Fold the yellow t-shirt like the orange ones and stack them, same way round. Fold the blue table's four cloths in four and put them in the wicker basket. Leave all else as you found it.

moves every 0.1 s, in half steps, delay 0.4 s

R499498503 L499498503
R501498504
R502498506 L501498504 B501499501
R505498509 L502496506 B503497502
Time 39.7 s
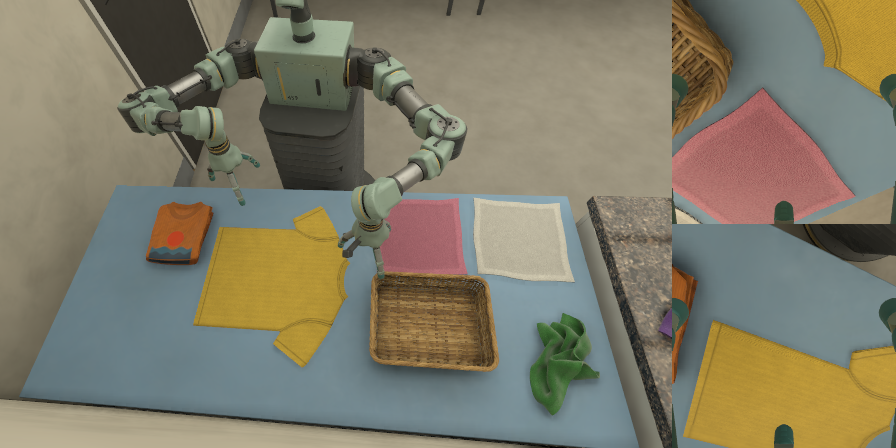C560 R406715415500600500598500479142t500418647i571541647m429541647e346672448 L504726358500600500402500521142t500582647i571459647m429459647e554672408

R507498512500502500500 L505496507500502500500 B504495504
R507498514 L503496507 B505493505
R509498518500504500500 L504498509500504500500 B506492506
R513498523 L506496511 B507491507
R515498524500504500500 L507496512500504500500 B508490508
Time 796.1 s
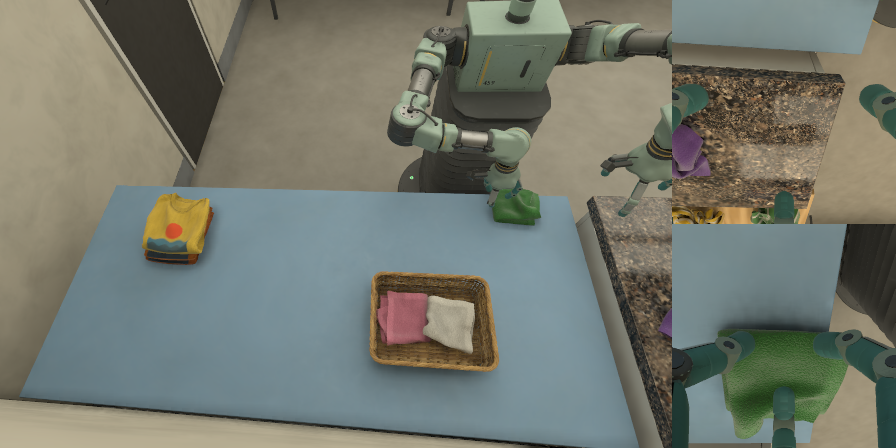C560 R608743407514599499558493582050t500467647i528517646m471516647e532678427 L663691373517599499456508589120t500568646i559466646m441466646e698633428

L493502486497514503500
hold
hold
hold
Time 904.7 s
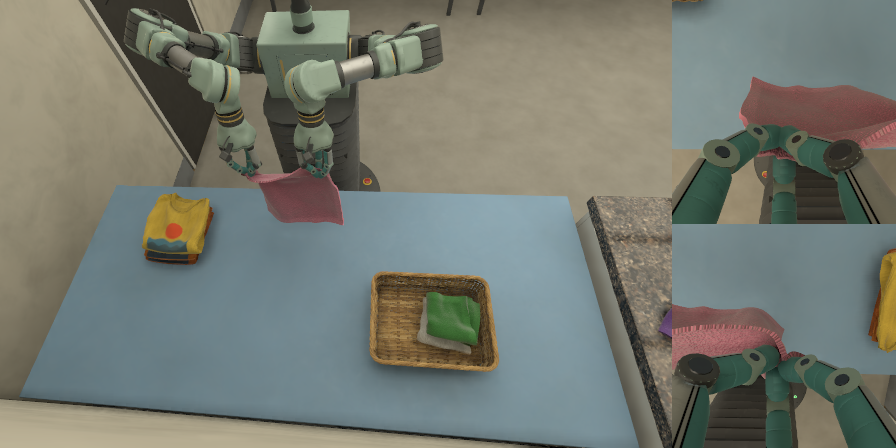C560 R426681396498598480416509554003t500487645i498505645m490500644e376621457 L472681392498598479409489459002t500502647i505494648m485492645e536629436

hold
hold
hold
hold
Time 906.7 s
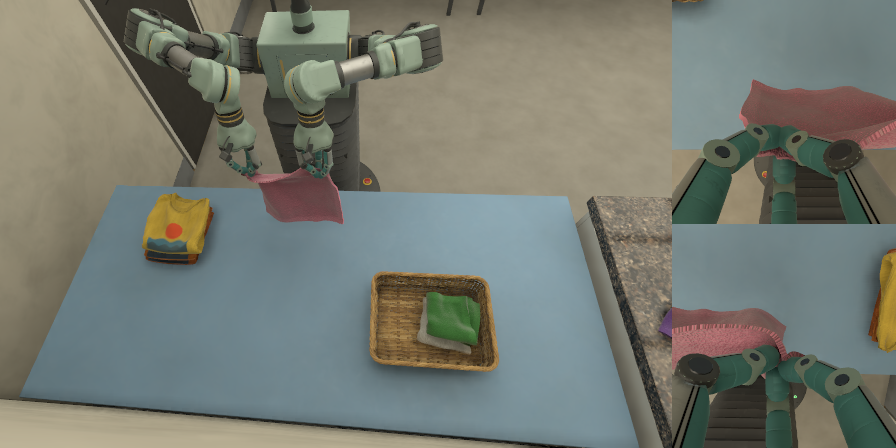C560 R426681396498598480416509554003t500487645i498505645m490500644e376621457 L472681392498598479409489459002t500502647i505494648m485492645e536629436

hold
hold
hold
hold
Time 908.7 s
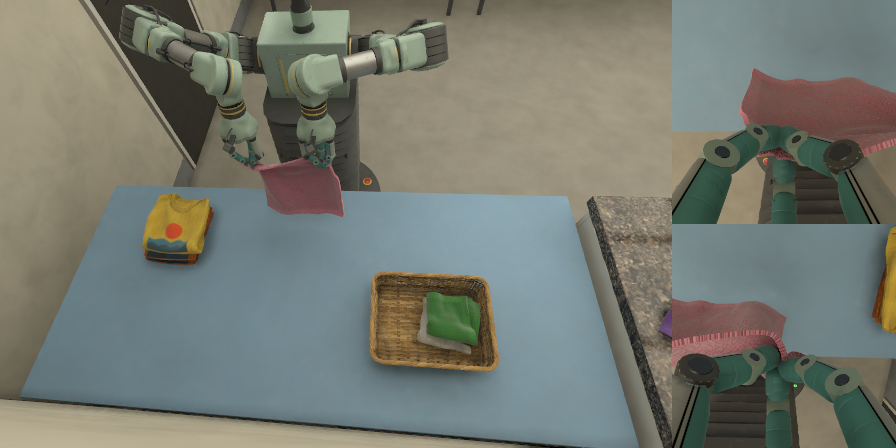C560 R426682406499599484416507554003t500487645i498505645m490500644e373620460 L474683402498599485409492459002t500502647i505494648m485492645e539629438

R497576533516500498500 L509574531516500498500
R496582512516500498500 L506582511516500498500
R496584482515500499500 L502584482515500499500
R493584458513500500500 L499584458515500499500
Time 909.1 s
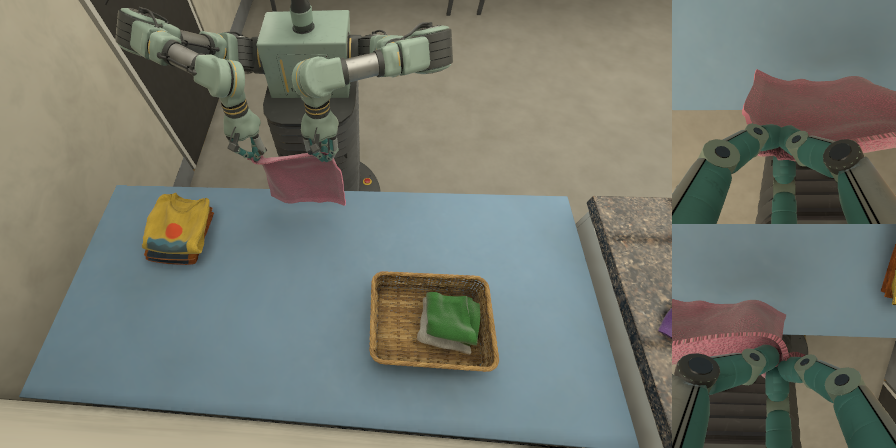C560 R426688415500600493416503555003t500487645i498505645m490500644e370622460 L476688411499600494409497459002t500502647i505494648m485492645e542631437

R493582436513500500500 L497580435513500500500
R491580424513502500500 L497578424513500500500
R492578422511502500500 L496578422510500498500
R491578424 L495578425508500499500
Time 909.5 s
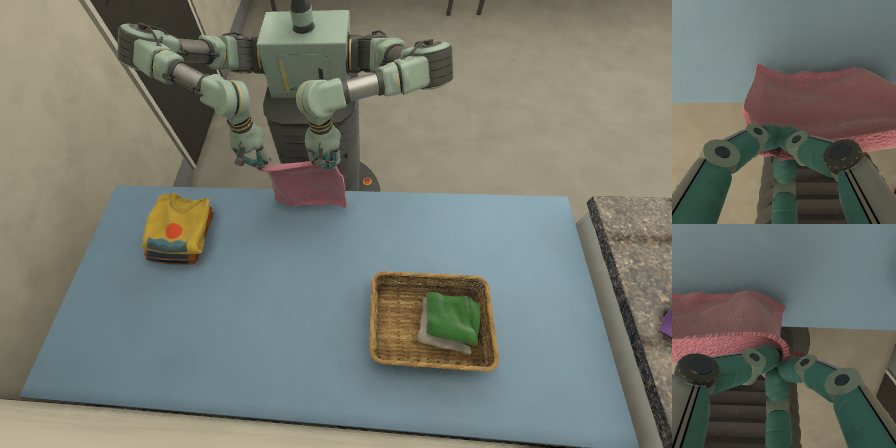C560 R426701417501600502416500554003t500487645i498505645m489500644e367629456 L476701412500600502409501459002t500502647i505494648m485492645e543638433

R492576426504500500500 L496576427
R490574429504500500500 L496574427504500499500
R490572429504500500500 L496572427504500499500
R490570429504500500500 L496570427504500499500t500468474
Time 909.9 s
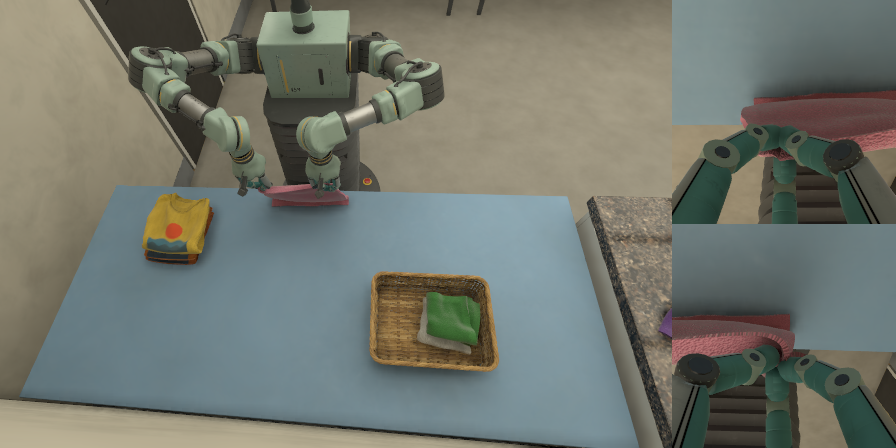C560 R425714406502600509417496555003t500487645i498505645m489500644e371638447 L475714401501600509409505459002t500502647i505494648m485492645e539647427

R490566429 L497566429
R490562429498500501500 L497562430
R492556433494500502500 L498556432496500500500
R492552434492500501500 L497552435492500501500
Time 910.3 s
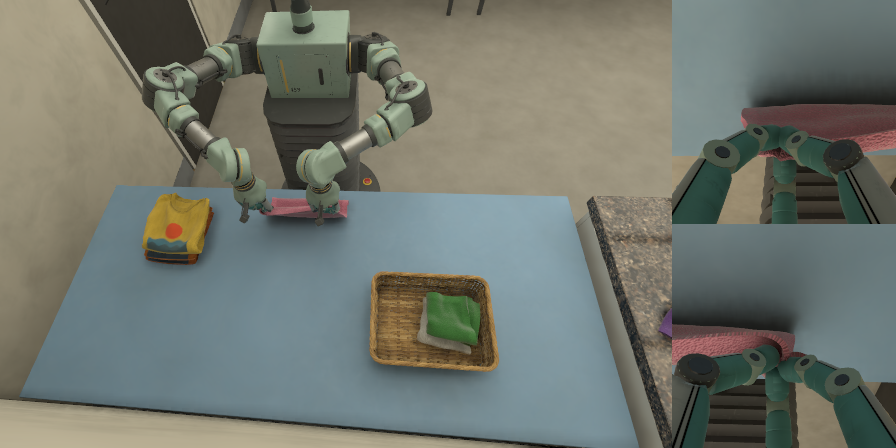C560 R424726394502599512417495555003t500487645i498505645m489500644e376648439 L474726390501599513409506459002t500502647i505494648m485492645e532655422

R492548439490500502500 L498546437490500502500
R493544441490500502500 L499544441489500500500
R493540447 L499538445491500499500
R492536452493500503500 L499534451491500499500
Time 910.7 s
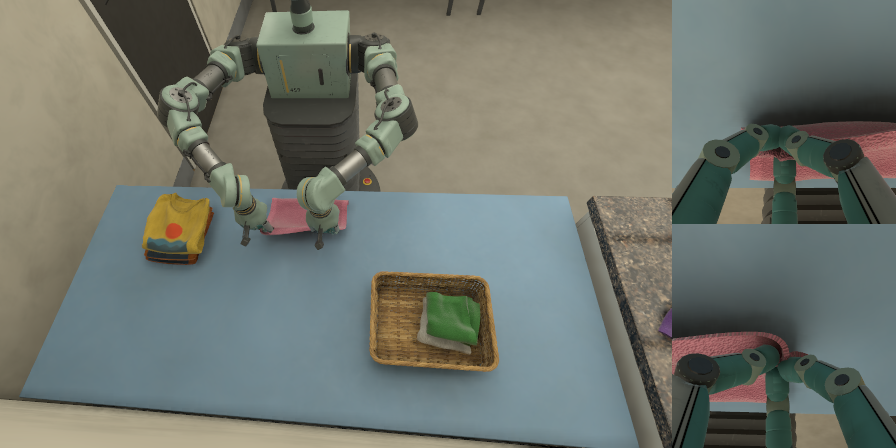C560 R423736383502599512417495555003t500487645i498505645m489500644e383657434 L473736378501599513409507459002t500502647i505494648m485492645e524664419

R492530456493500503500 L498528456492502501500
R493524464493500503500 L501522463
R495514476 L502514476
L504506488496500500500
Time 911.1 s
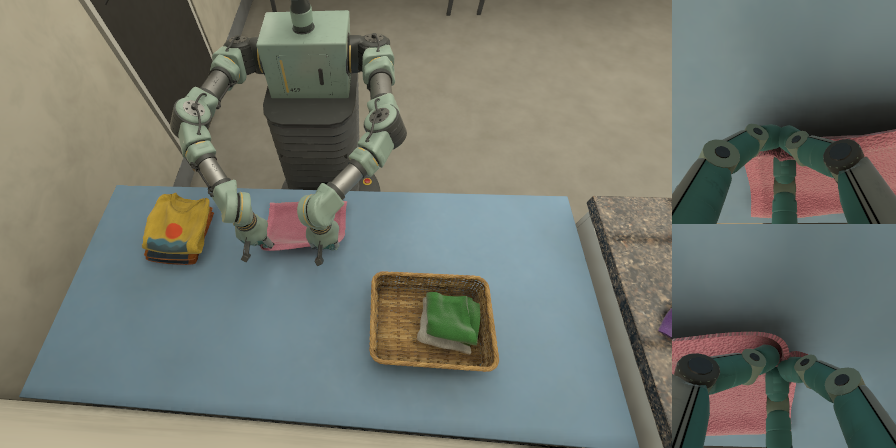C560 R422743374501600509417497555003t500487645i498505645m489500644e389665430 L472743369501600509409505458001t500502647i505494648m485492645e517670418

hold
L504498500
hold
hold
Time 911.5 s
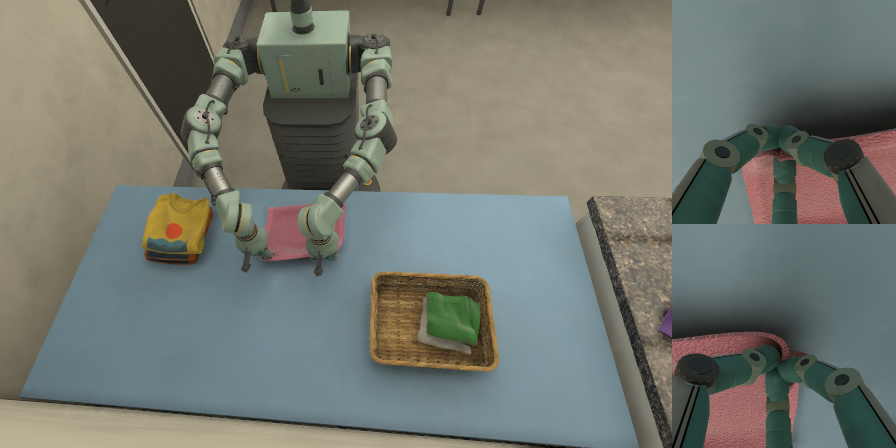C560 R421747368501600506417497555003t500487645i498505645m489500644e394671429 L471747363500600507409503459001t500502647i505494648m485492645e511675417

R497486516498500501500 L504486518
R499474532496500500500 L506472534497500499500
R500456551494500500500 L509456552496500500500
R503444565494500500500e445432525 L510444567494498500500
R504436578493500503500 L510434577494498500500
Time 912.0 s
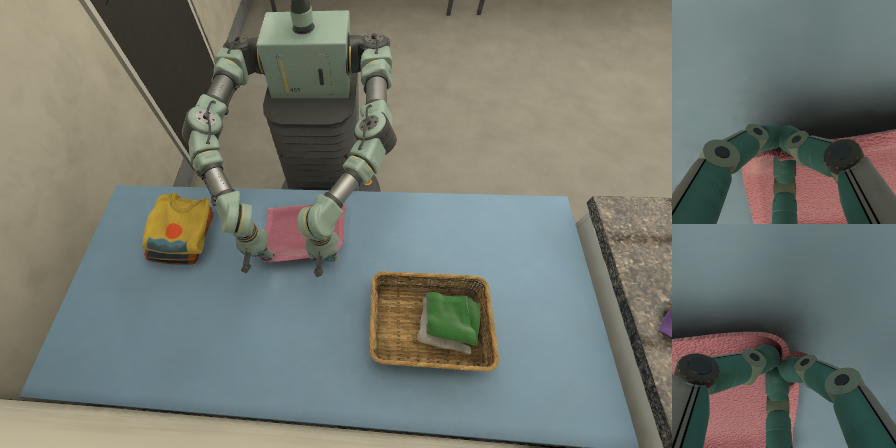C560 R421747368501600505417497555003t500487645i498505645m489500644e394671428 L471747363500600505409503459001t500502647i505494648m485492645e511676417

R504428584493500503500 L510426584492498501500
R506420590 L512418589
R505412594496500500500 L511412592
R506404596 L510402595
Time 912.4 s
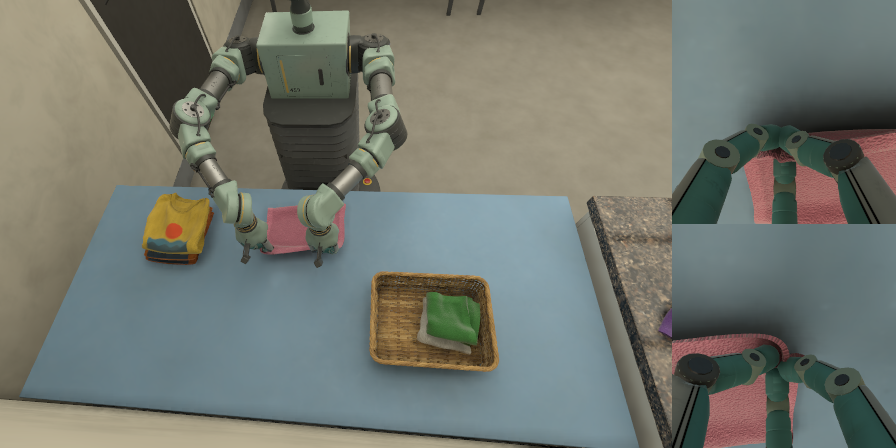C560 R422743373501600503416499555003t500487645i498505645m489500644e387664431 L472743369501600504409502459001t500502647i505494648m485492645e519670418

R505398599 L509396597
R507392598 L509392599
R508390600 L510390601
R508390600 L510390601
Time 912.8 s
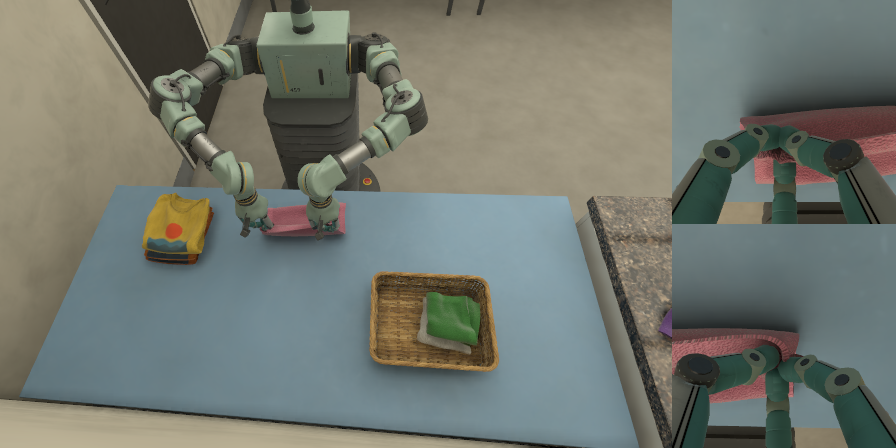C560 R423731387500600500416500555003t500487645i498505645m489500644e378651438 L473731382500600500409500458001t500502647i505494648m485492645e531659421

R508390602503500501500 L510390601
R508390602504500500500 L510388601504500499500
R508392600 L509390599
R507406598506500500500 L511406598506500500500
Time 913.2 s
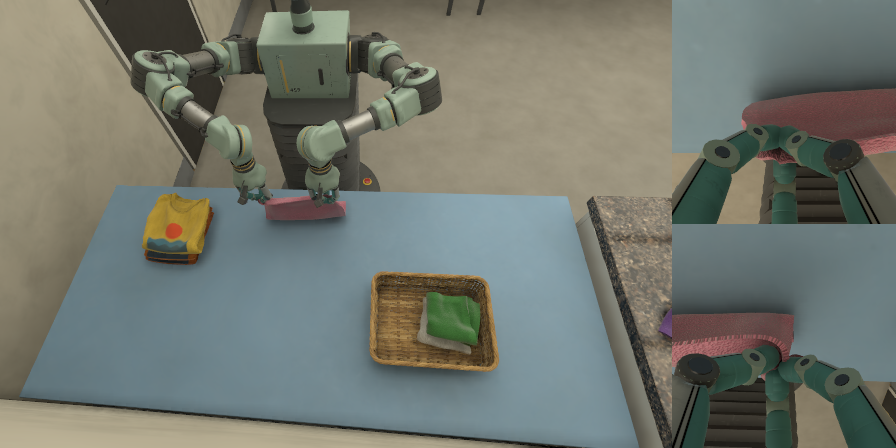C560 R424715402500600499416501555003t500487645i498505645m489500644e372638446 L475715397500600500409500458001t500502647i505494648m485492645e538648427

R506426596 L510428595506500500500
R507458592507500502500e491470538 L509460593506500500500
R506486585507500502500e491482527 L509484586508500499500
R506506579509500501500 L508506578
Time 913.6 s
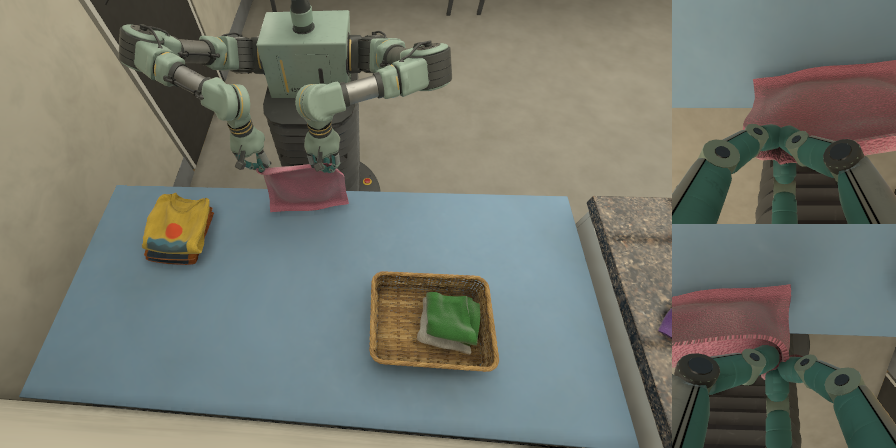C560 R426699417501600500416500555003t500487645i498505645m489500644e368628456 L476698413500600501409500458001t500502647i505494648m485492645e543637433

R504516569 L508514567506500500500
R503514548 L505514547
hold
R500500511502502499500 L502502512502500499500
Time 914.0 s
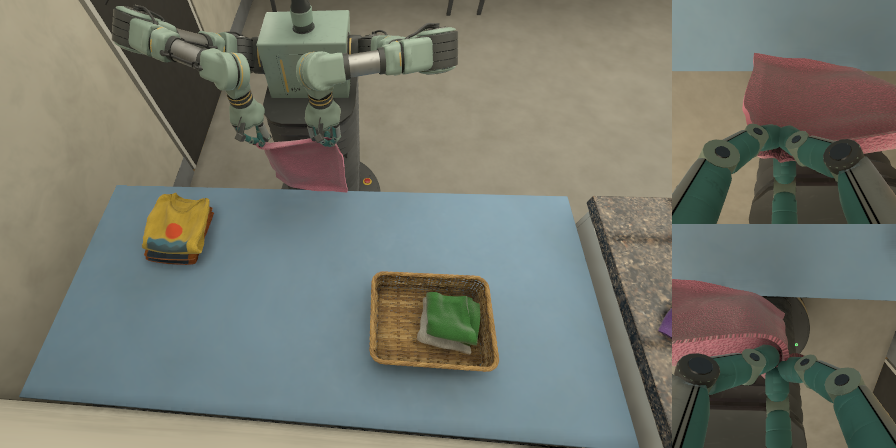C560 R427690432500600503416499555003t500487645i498505645m489500644e366622463 L478690427500600504409502458001t500502647i505494648m485492645e546632438

hold
hold
hold
hold
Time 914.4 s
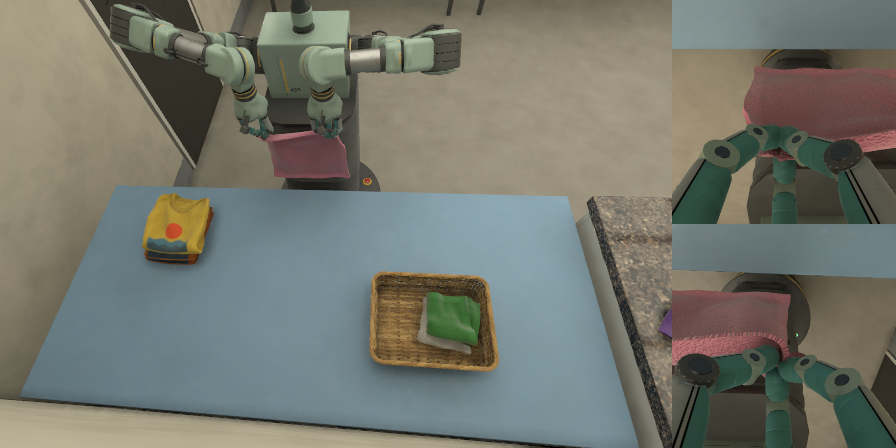C560 R428693441500600505416497554003t500487645i498505645m489500644e364622465 L478692436500600506409503458001t500502647i505494648m485492645e548633438

hold
hold
R499516503501500502500 L498516501502500499500
R501536502503500501500 L498536501
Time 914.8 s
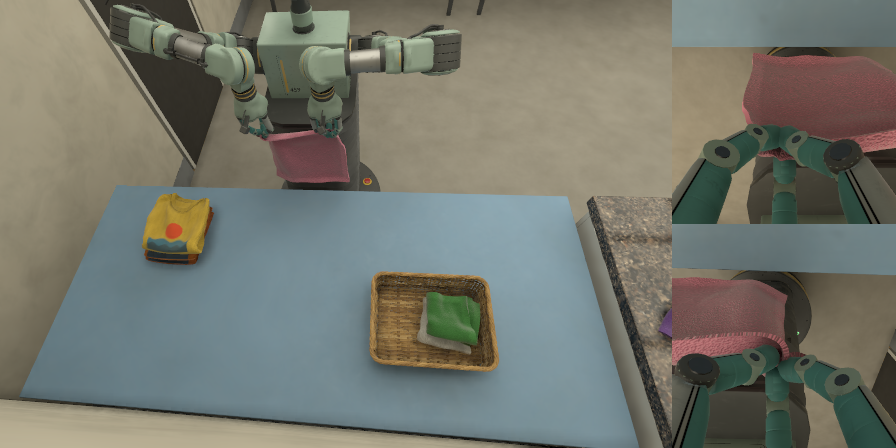C560 R428693441501600506417497555003t500487645i498505645m489500644e364622465 L479693436501600507409503458001t500502647i505494648m485492645e548633438

R501558502506500500500 L498558501504502500500
R501568497508500499500 L499568498506502500500
R500570489 L500572487506502500500
R498570473506500500500 L498570473506500500500
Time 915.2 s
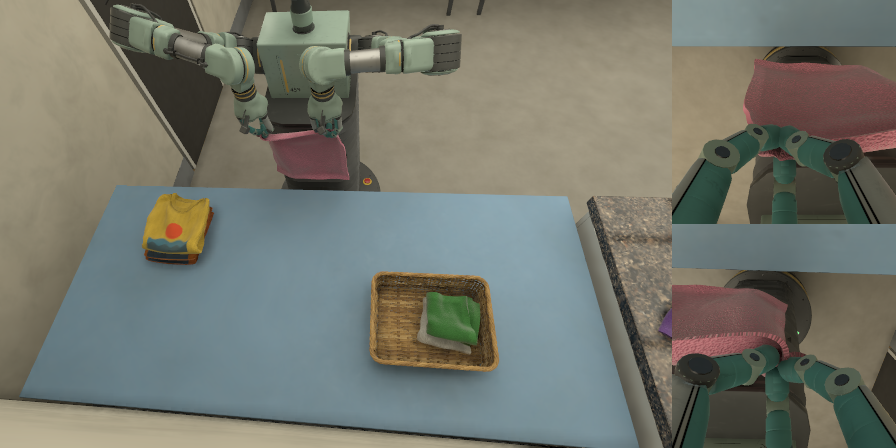C560 R428693441501600506417497555003t500487645i498505645m489500644e364622465 L479693436501600507409504458001t500502647i505494648m485492645e548634438

R494568445504500500500 L496566444506500500500
R492566415504500500500e522546449 L494564417
R489566397504500500500e527548447 L493564396504500499500
R488566387 L492568388502500499500
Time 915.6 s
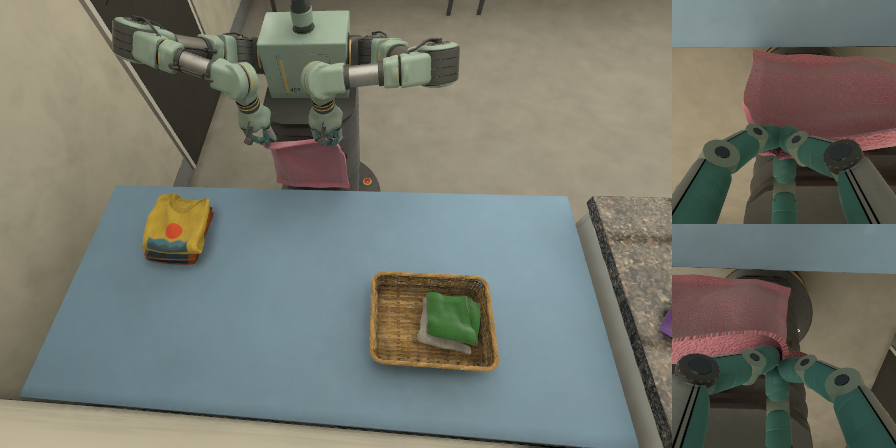C560 R428703441501599510417495555003t500487645i498505645m489500644e364627459 L478703436501599510409505459001t500502647i505494648m485492645e547640434

R488568387 L492570388502500499500
R488570389500500500500 L492570388
R489570391 L493570390
R489568391 L493568390
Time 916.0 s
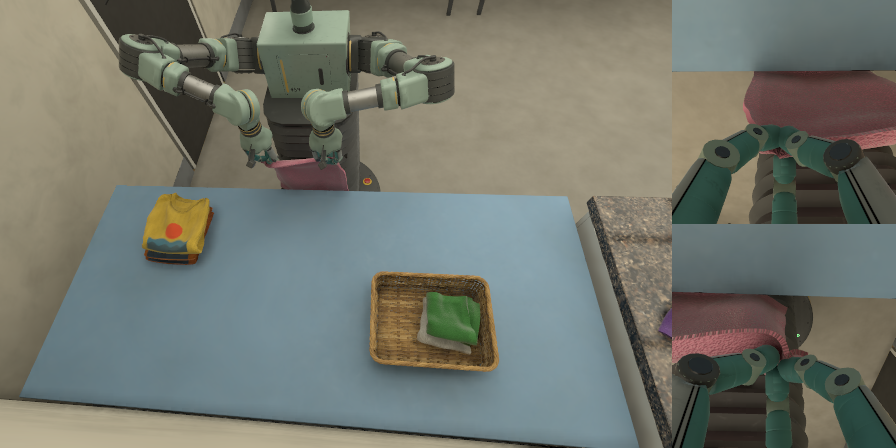C560 R427714430501599513417494555003t500487645i498505645m489500644e366634452 L477713425501599513409507459002t500502647i505494648m485492645e545647429

R489566391 L493566390
R489562391 L493562390
R490558393494500502500 L491558390494500500500
R489554395492500501500 L492554394492500501500
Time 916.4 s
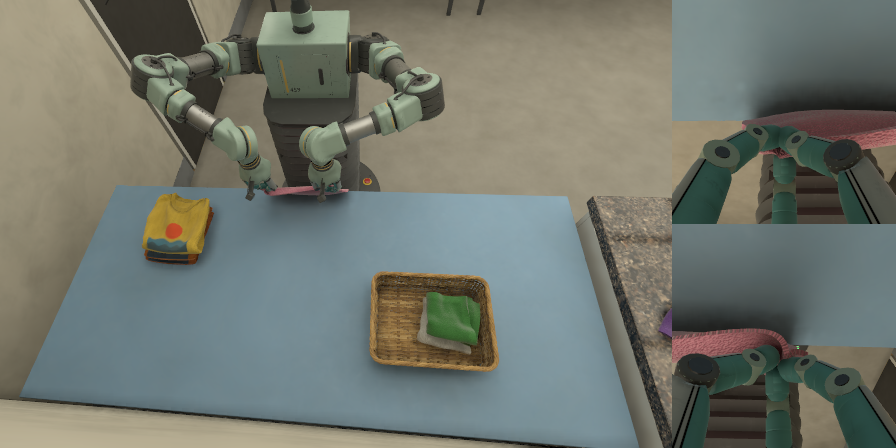C560 R426725412501599515416493555003t500487645i498505645m489500644e371643444 L476725407502599515409508459002t500502647i505494648m485492645e539654424

R490548399490500502500 L492548400488500502500
R490542405489500500500 L495542406488500502500
R491536414490500502500 L495536412489500500500
R492530422490500502500 L496530420489500500500
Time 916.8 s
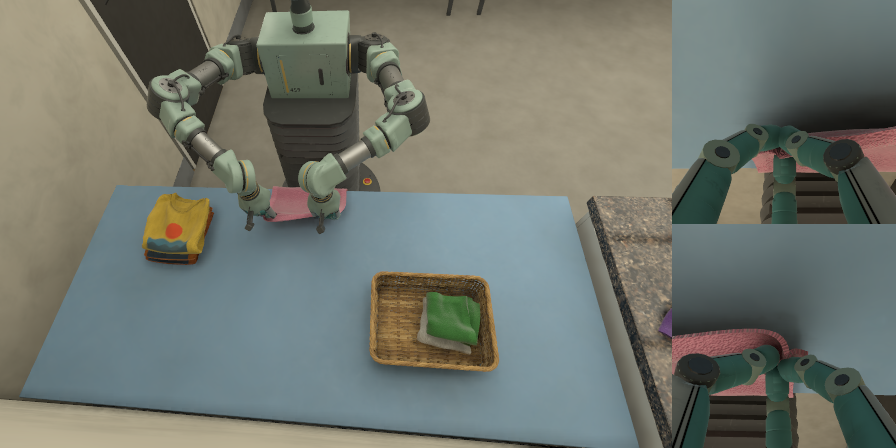C560 R424735394501599515417493555003t500487645i498505645m489500644e379654436 L474735390502599515409508459002t500502647i505494648m485492645e530662420

R494524432490500502500 L496524431
R493518443 L496518444492500501500
R495512463494500500500 L499512462
hold
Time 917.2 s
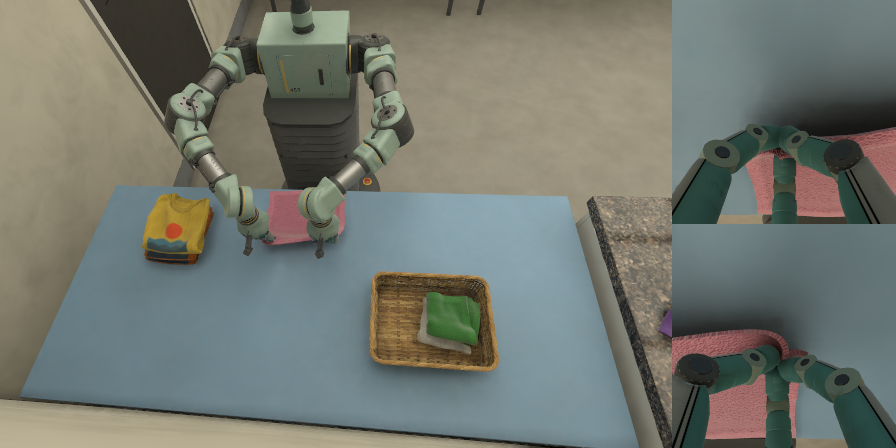C560 R422743378501599510417495555003t500487645i498505645m489500644e387663431 L472743374501599510409505459002t500502647i505494648m485492645e520670418

hold
R499496503
hold
hold
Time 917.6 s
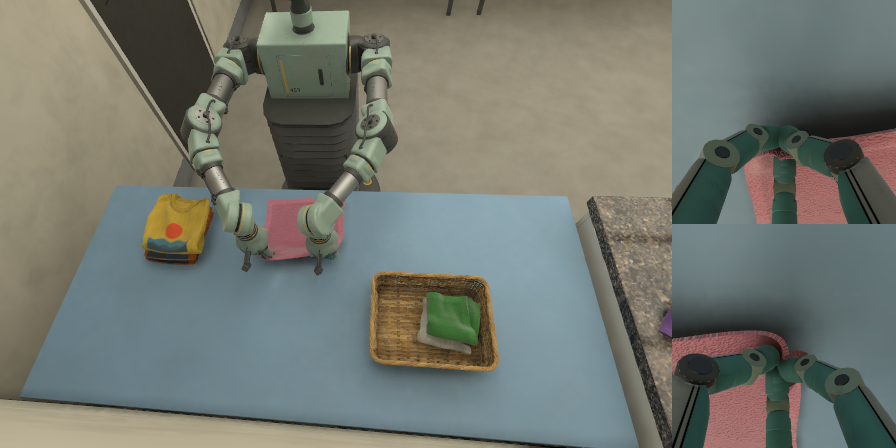C560 R421747368501600507417497555003t500487645i498505645m489500644e395671428 L471747364501600506409503459001t500502647i505494648m485492645e511675417

R500494504498500501500t500524484i474480470m530487475 L502494506498500501500t500472479i466523465m532518475
R498490507496500501500t500509494i492491489m514496490 L501490508t500493491i485512484m517509489
R499484509t500491500i517506500m493508500 L502484510496500500500t500519500i510497496m498498499
R500482511494500502500t500484502i526511502m485513502 L502480510494500500500t500525500i520491499m490493502
